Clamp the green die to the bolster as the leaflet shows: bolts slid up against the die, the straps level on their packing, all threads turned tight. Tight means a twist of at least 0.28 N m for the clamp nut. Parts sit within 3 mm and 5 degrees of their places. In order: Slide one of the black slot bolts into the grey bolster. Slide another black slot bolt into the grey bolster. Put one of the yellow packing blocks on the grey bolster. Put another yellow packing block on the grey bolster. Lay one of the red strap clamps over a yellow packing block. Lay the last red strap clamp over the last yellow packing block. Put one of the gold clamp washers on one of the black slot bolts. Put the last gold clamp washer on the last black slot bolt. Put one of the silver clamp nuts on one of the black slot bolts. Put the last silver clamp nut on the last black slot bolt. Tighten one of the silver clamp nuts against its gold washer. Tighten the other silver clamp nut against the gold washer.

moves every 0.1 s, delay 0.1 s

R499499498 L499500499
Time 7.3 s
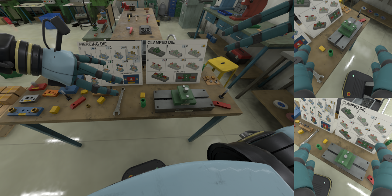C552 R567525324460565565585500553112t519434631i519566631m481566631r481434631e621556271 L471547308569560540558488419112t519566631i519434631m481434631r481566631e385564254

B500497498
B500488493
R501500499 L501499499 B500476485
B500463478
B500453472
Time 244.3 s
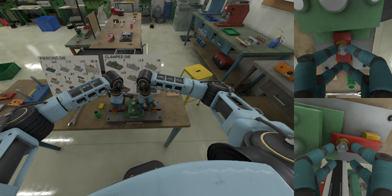C552 R500630332501600492598500519028t518478631i519522631m481521631r481479631e572577313 L458630335491600501492500400013t520513630i519484631m481496630r481505630e412569278

Li502540473
Li503540472
Li503540472
Li503540472
L500499501500508499500i503540472
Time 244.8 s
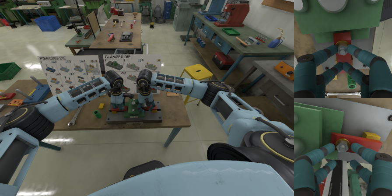C552 R500630332501600492598500519027t518478631i519522631m481521631r481479631e572577313 L459630335491600501491500400013t520513630i519484631m481496630r481505630e413569278

Rt501498501 L500499502500515499500i503540472
L500499502500514500500i503540472
L500499501501509500500i503540472
Li503540472
Li503540472
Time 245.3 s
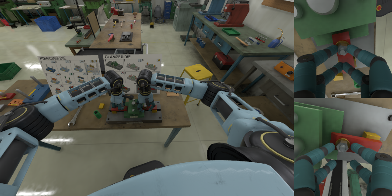C552 R500630332501600492598500519028t519478631i519522631m481521631r481479631e572577313 L459630336492600502478500403013t520513630i519484631m481496630r481505630e413568278

Li503540472
Li504540472
L500499501500504500500i504540472
Rt500498500 L500499501500511500500i504540472
L500499502500513500500i504540472
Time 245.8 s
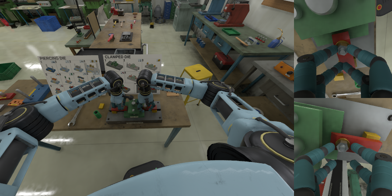C552 R500630332501600492598500520028t519478631i519522631m481521631r481479631e572577313 L459630336492600502476500403013t520513630i519484631m481496630r481505630e412568278

L500499501500510500500i504540472
Li504540472
R499500499t499498500 Li504539472
Rt499500500 Li504537474
Rt500501500 Li504537474
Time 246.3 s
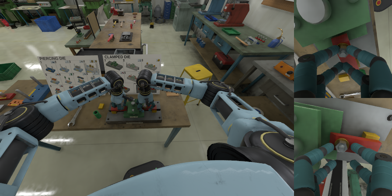C552 R499630332501600492598500519029t518476631i519522631m481521631r481479631e571577313 L459630336492600503465500406011t519513630i519486630m481496630r481505630e412568278

Lt499480490i502530482m500529479r500472480
L495499501t500493498i501511496m500511495r500490495
Lt500501500i500499500m500499500r500501500
L495500501t500503500i500497500m500497500r500503500
Lt500504500i500495500m500495500r500504500
Lt500508500i500492500m500486500r500512500
Lt500508500i500492500r500512501
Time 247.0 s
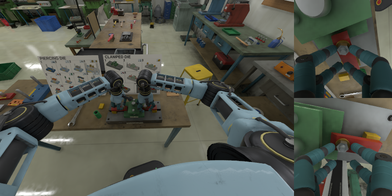C552 R500630331501600492598500520027t519479631i519522631m481521631r481479631e572577313 L459630337492600503465500406021t519518631i519481630m481491631r481509630e413568278

Lt500505500i500497500r500510500
Lt500499500i500501500m500495500r500506500
Lr500503500
L499499498500496500500
L499499496500480500500e501506498
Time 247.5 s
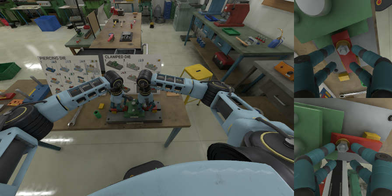C552 R500630331501600492598500519027t519479631i519522631m481521631r481479631e572576312 L459630337492600503465500406029t519522631i519478631m481479631r481521631e413568278

L499499493500461500500
Rt500498501 L500500490500446500500
R500500499500496499500 L501500489500440500500
R503500500500476499500 L502500489500438500500
R505501501499453499500t500498500 L504500490501438500500
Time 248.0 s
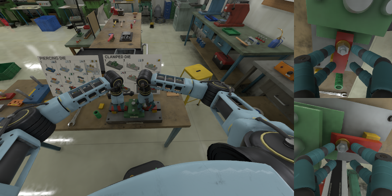C552 R500630331502600492598500522027t519478631i519522631m481521631r481479631e572576312 L459630334492600497527500404028t519522631i519478631m481479631r481521631e413570277

R507501504500435500500 L505499491500438500500
R507500506500427500500 L506499493500441500500
R506499508500425500500t500501500 L505499495500458500500
R505499509500429500500t500502500
R503499506500449500500 L501500498
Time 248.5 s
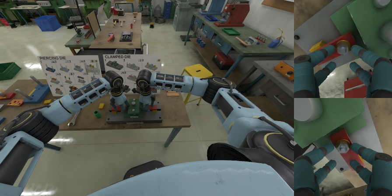C552 R503630334508600497538500592028t519477631i519522631m481521631r481479631e572573314 L461630331496600492588500453028t519522631i519478631m481479631r481521631e414574276

R501499503
R500499500 L500500498500500500500
hold
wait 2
Rt500506500i500495500m500495500r500505500 Lt500496500i500504500m500505500r500496500
L499499500500501500500
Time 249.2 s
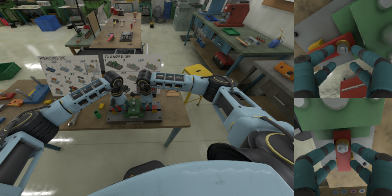C552 R503630335509600500506500600027t519478631i519522631m481521631r481479631e572571314 L461630331496600492589500455028t519522631i519478631m481479631r481521631e414574276

Rt500506500 Lt500496500
R500499499t500500499i500495500m500495500r500505500 L499499499500500500500t500496500i500504500m500505500r500496500
Ri500498500m500495500r500505500 L500500499t500496500m500504500r500496500
Ri500501500r500505500 L500500499500500500500t500496500i500504500m500505500
Ri500501500m500495500r500505500 Lt500501500i500499500m500505500r500496500
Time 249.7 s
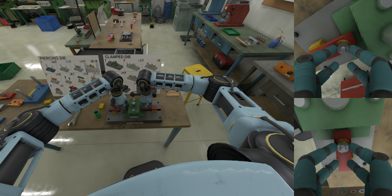C552 R503630336509600500506500600018t519482631i519517631m481514631r481485631e572571315 L461630331496600492589500455017t519516631i519483631m481485631r481516631e414574276

Rt500499500m500495500r500505500 Lm500505500r500496500
Rm500495500r500505500 Li500499500m500505500
Rm500495500r500505500 Lm500505500r500496500
Rm500495500r500505500 Lm500505500r500496500
Rt500505499i500490497m500492497r500508497
